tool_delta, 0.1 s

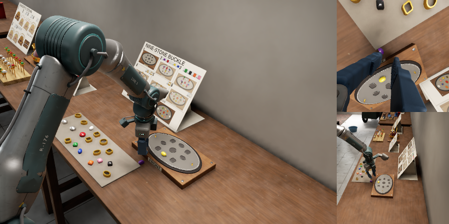R -41 714 879, 1 98 19, 6 -19 98, 28. Base. Camera 785, 4 54 84, 100 -7 0

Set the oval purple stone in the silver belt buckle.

R504490504501491543500 B500500500
